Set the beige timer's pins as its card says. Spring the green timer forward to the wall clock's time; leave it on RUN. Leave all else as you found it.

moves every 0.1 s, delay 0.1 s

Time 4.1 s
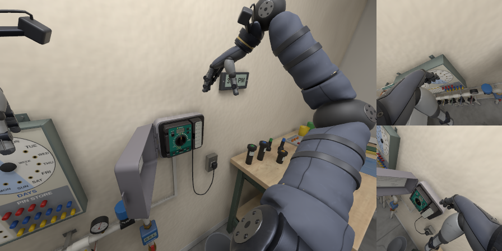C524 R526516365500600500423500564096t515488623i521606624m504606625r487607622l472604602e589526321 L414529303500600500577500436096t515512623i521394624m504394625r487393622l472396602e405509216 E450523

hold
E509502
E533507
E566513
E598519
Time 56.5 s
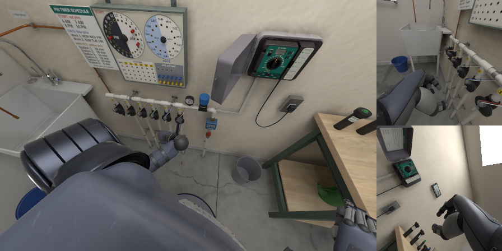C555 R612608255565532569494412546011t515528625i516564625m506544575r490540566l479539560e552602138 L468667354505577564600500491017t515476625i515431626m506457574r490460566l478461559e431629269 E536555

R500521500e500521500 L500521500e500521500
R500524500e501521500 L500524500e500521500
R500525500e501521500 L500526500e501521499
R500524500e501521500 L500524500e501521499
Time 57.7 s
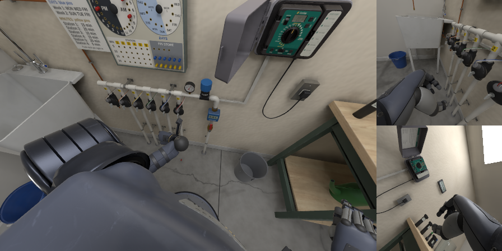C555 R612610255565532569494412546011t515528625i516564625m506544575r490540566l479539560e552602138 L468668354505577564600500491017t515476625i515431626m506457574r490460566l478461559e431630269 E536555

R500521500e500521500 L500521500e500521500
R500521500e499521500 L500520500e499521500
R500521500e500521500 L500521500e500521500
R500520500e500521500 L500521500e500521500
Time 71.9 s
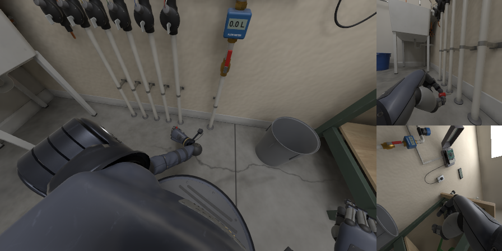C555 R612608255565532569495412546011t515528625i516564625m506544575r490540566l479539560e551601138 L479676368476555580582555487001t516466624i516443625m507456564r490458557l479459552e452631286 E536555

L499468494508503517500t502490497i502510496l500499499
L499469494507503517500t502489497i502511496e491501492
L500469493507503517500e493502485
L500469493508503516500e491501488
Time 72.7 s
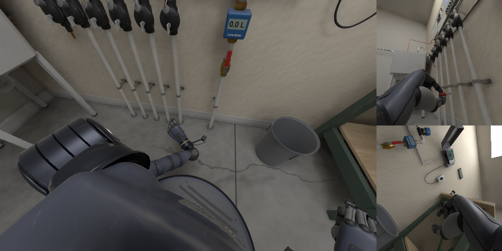C555 R612608255565532569494412546011t515528625i516564625m506544575r490540566l479539560e551601138 L478647363465521591544590496001t516466624i516444625m507455563r490457556l478458551e443631278 E536555

L498469494508504518500e485498487
L498469494508504517500
L498468494508503517500
L499469494508503517500t501491497i501509497r499500499
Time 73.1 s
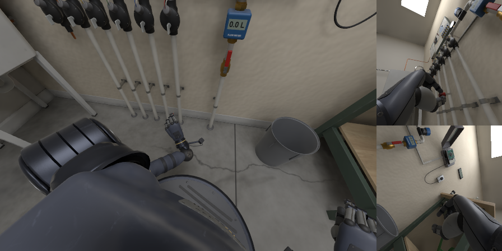C555 R612608255565532569494412546011t515528625i516564625m506544575r490540566l479539560e551601138 L477632360467501594519598505001t516466624i516444625m507455563r490457556l478458551e434629275 E536555

L498469494508503517500t501492498i501507498
L498469494507503517500t501491497i501509497
L497468494507503517500t501493497i501508497e468486509
L497468494508504517500t501496499i501505499m500500501r500500501
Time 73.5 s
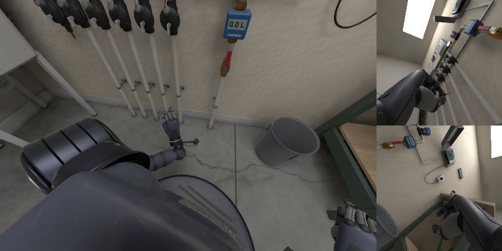C555 R612608255565532569494412546011t515528625i516564625m506544575r490540566l479539560e551601138 L477618358473483595494599515001t516466624i516444625m507455563r489457556l478458551e422624278 E536555

L498469494508504517500i501504499m500500502r500501502l500501502
L497468494507503516500
L497468495507503516500m500501502r500501502l501501502
L497468495508503517500
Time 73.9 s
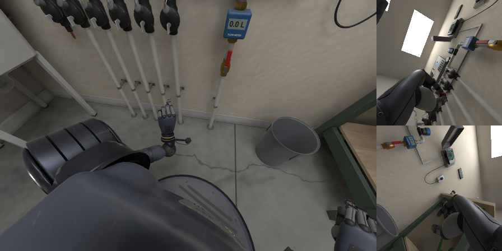C555 R612608255565532569494412546011t515528625i516564625m506544575r490540566l479539560e551601138 L476603355484468593470592526002t516466624i516443626m507456565r490458558l478459553e408616281 E536555

L497469495508503517500e468468515
L496469495508503517500
L497471495507503517500
L497475495507503517500
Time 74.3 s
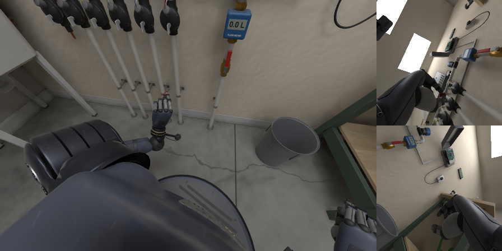C555 R612608255565532569494412546011t515528625i516564625m506544575r490540566l479539560e551601138 L475591353497457590452579537002t516466624i516443626m507456566r490458559l479459553e397605286 E536555

L497480497508504516500
L497484498508504516500
L498488499507503517500e484456519
L498492499507502515500e488459518
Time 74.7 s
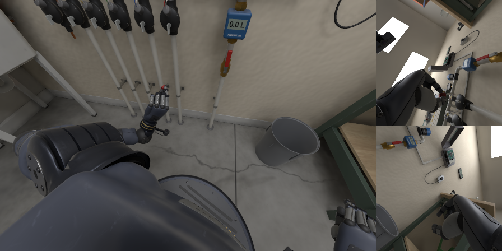C555 R612608255565532569494412546011t515528625i516564625m506544575r490540566l479539560e552601138 L475582351516448584434557548001t516466624i516443626m507456566r490458559l479459553e385582294 E536555

L499497500504501509500
L500499500
L500500500500500500500
hold
hold
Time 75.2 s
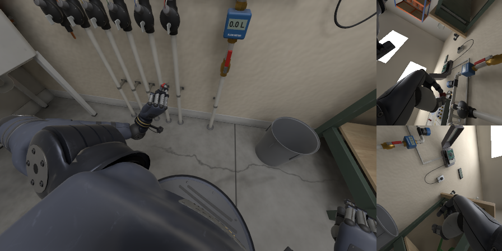C555 R612608255565532569494412546011t515528625i516564625m506544575r490540566l479539560e551601138 L475581351522446582430550551001t516466624i516443626m507456566r490458559l479459553e384575297 E536555

hold
hold
L499499499
hold
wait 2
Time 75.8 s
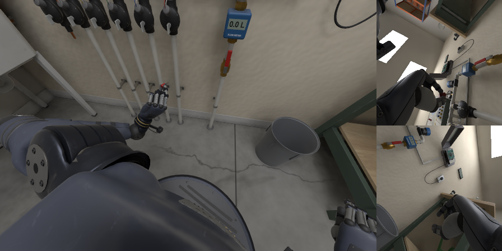C555 R612608255565532569494412546011t515528625i516564625m506544575r490540566l479539560e551601138 L475580351521446582430550551001t516466624i516443626m507456566r490458559l479459553e384575297 E536555

hold
R500497500 L500497500
R500494500e500493500 L500494500e500493500
R500490500e501488500 L500490500e501490500
R500487500e501485500 L500487500e500487500
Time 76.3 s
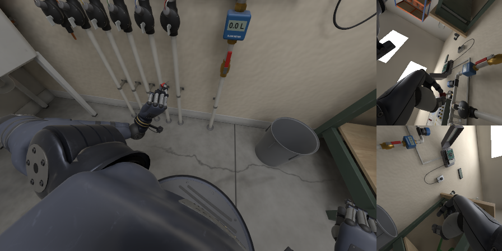C555 R612608255565532569495412546011t515528625i516564625m506544575r490540566l479539560e551602138 L475580351521446582430550551001t516466624i516443626m507456566r490458559l479459553e384576297 E536555

R500485500e500484500 L500485500e500485500
R500482500e500481500 L500481500e500481500
R500479500e500479500 L500479500e500479500
R500476500e499478500 L500476500e499477500
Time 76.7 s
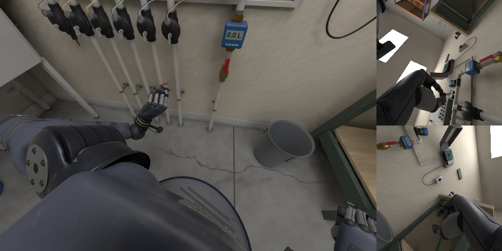C555 R612608255565532569494412546011t515528625i516564625m506544575r490540566l479539560e551602138 L475580351521446582430550551001t516466624i516443626m507456566r490458559l479459553e384576297 E536555

R500473500e498478499 L500473500e499475501
R500475500e499479499 L500475500e499476501
R500479500e500480500 L500479500e500479500
R500481500e500480500 L500481500e500481500
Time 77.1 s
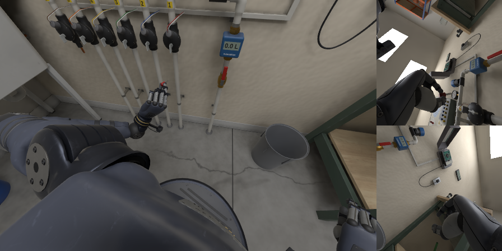C555 R612606255565532569495412546011t515528625i516564625m506544575r490540566l479539560e551602138 L475579351521447582430550551001t516466624i516443626m507456566r490458559l479459553e383575297 E536555

R500480500e500480500 L500480500e500481500
R500479500e500480500 L500479500e500480500
R500481500e500480500 L500481500e500480500
R500481500e500479500 L500480500e500480500
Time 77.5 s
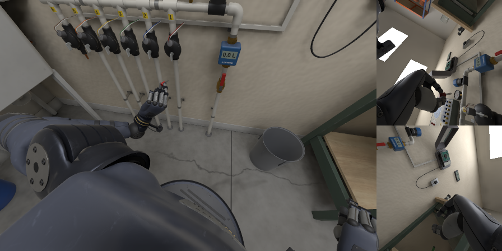C555 R612606255565532569494412547011t515528625i516564625m506544575r490540566l479539560e551601138 L475579351521447582430550551001t516466624i516443626m507456566r490458559l479459553e383574297 E536555

R500479500e500479500 L500479500e500479500
R500479500e500479500 L500479500e500479500
R500479500e500479500 L500479500e500479500
R500479500e500479500 L500479500e500480499
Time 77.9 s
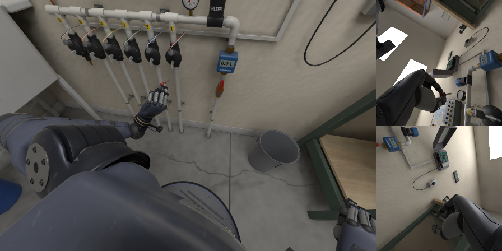C555 R612607255565532569495412547011t515528625i516564625m506544575r490540566l479539560e551601138 L475579351521446582430550551001t516466624i516443626m507456566r490458559l479459553e383574297 E536555

R500478500e500479500 L500479500e500479500
R500479500e500479500 L500479500e500479500
R500478500e500479500 L500478500e500478500
R500479500e500479500 L500479500e500479500
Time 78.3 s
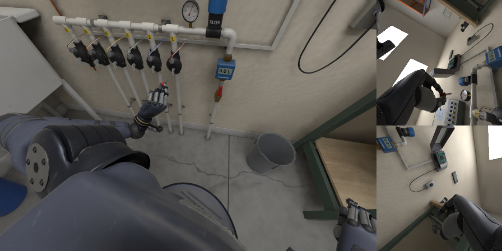C555 R612606255565532569494412547011t515528625i516564625m506544575r490540566l479539560e551602138 L475579351521447582430550551001t516466624i516443626m507456566r490458559l479459553e383575297 E536555

R500480500e500479500 L500480500e500480500
R500480500e500479500 L500479500e500479500
R500479500e500479500 L500479500e500479500
R500478500e500479500 L500478499e500478500
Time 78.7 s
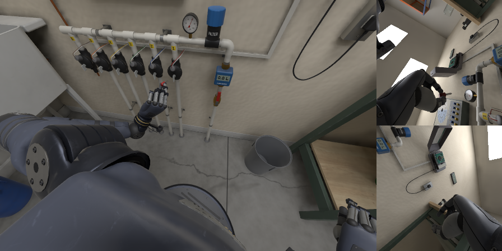C555 R612606255565532569495412546011t515528625i516564625m506544575r490540566l479539560e551601138 L475579351521446582430550551001t516466624i516443626m507456566r490458559l479459553e383574297 E536555

R500479500e500479500 L500479500e500479500
R500479500e500479500 L500479500e500479500
R500480500e501479500 L500480500e500480499
R500480500e500479500 L500480500e500480500
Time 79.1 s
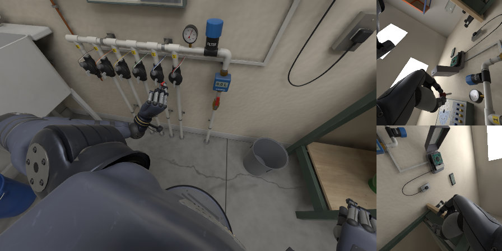C555 R612606255565532569495412546011t515528625i516564625m506544575r490540566l479539560e551601138 L475579351521446582430550551001t516466624i516443626m507456566r490458559l479459553e383574297 E536555

R500479500e500479500 L500479500e500479500
R500479500e500479500 L500479500e500479500
R500479500e500479500 L500479500e500479500
R500479500e500479500 L500479500e500479500
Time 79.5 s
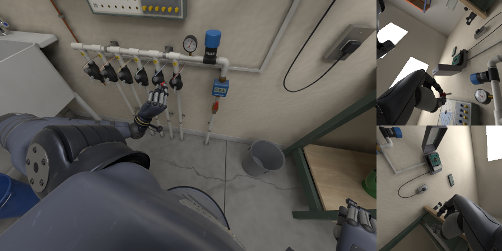C555 R612607255565532569494412547011t515528625i516564625m506544575r490540566l479539560e551601138 L475579351521447582430550551001t516466624i516443626m507456566r490458559l479459553e383574297 E536555

R500478500e500479500 L500478500e500479500
R500479500e500479500 L500479500e500479500
R500479499e500479500 L500478500e500478500
R500480500e500479500 L500480500e500480500
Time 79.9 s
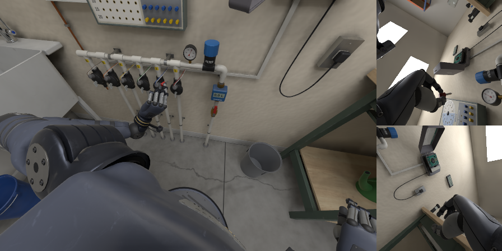C555 R612606255565532569494412547011t515528625i516564625m506544575r490540566l479539560e551601138 L475579351521446582430550551001t516466624i516443626m507456566r490458559l479459553e383574297 E536555

R500479500e500479500 L500479500e500479500
R500480500e500479500 L500479500e500479500
R500481500e501479500 L500481500e500481500
R500483500e501479500 L500484500e501483499
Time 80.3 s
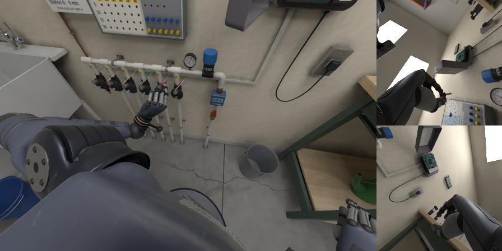C555 R612607255565532569495412547011t515528625i516564625m506544575r490540566l479539560e551602138 L475579351521447582430550551001t516466624i516443626m507456566r490458559l479459553e383575297 E536555

R500486500e502481500 L500486500e501485499
R500489500e501487500 L500489499e500489500
R500493500e500493500 L500492500e500493500
R500496500e499497500
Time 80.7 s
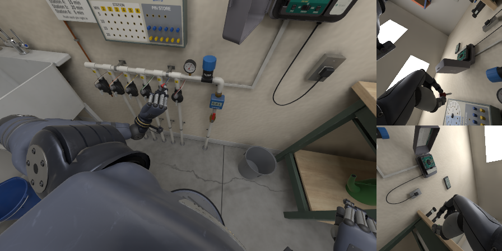C555 R612608255565532569494412546011t515528625i516564625m506544575r490540566l479539560e552601138 L475581351521446582430550551001t516466624i516443626m507456566r490458559l479459553e384575297 E536555

R500498500
hold
hold
R500498500 L500498500
R500495500e500495500 L500495500e500495501
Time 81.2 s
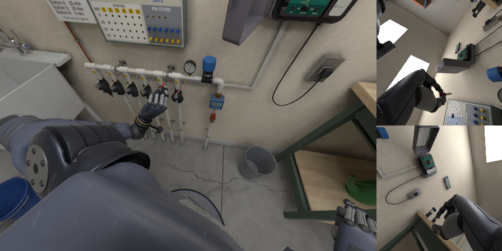C555 R612608255565532569494412546011t515528625i516564625m506544575r490540566l479539560e551601138 L475580351521446582430550551001t516466624i516443626m507456566r490458559l479459553e384575297 E536555

R500491500e501490500 L500490499e500490500
R500486500e501485500 L500486499e500486500
R500482499e500482500 L500482500e500482500
R500478500e499480500 L500478500e500478501
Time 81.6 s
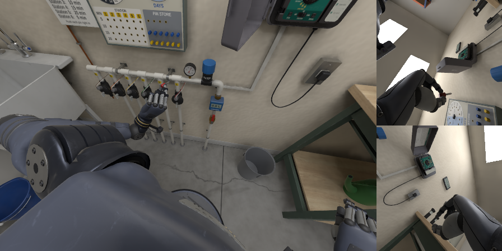C555 R612608255565532569494412546011t515528625i516564625m506544575r490540566l479539560e552601138 L475580351521446582430550551001t516466624i516443626m507456566r490458559l479459553e384575297 E536555

R500474500e498479500 L500474500e499475501
R500475500e499479500 L500475500e499476500
R500479500e500479500 L500479500e500479500
R500479500e500479500 L500479500e500479500
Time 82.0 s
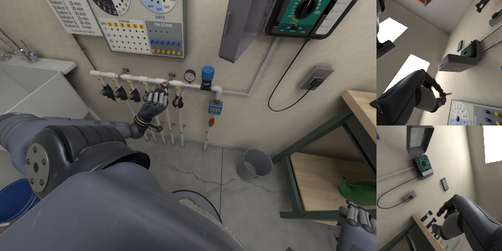C555 R612607255565532569495412546011t515528625i516564625m506544575r490540566l479539560e551602138 L475579351521447582430550551001t516466624i516443626m507456566r490458559l479459553e383575297 E536555

R500478500e500479500 L500478500e500479500
R500480500e500479500 L500479500e500480499
R500480500e500479500 L500480500e500480499
R500478500e500479500 L500479500e500479500
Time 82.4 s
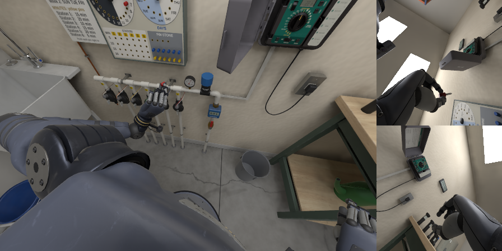C555 R612607255565532569495412547011t515528625i516564625m506544575r490540566l479539560e551602138 L475579351521446582430550551001t516466624i516443626m507456566r490458559l479459553e383575297 E536555

R500477500e500479500 L500478500e500478500
R500479500e500479500 L500479500e500479500
R500480500e500479500 L500479500e500479500
R500479500e500479500 L500478500e500479500
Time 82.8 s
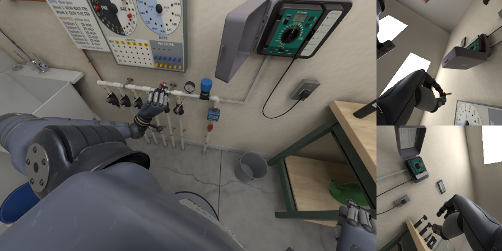C555 R612607255565532569495412547011t515528625i516564625m506544575r490540566l479539560e551602138 L475579351521447582430550551001t516466624i516443626m507456566r490458559l479459553e383575297 E536555

R500478500e500479500 L500478500e500478500
R500478500e500479500 L500479500e500479500
R500479500e500479500 L500479499e500479500
R500480499e500479500 L500480499e500480500
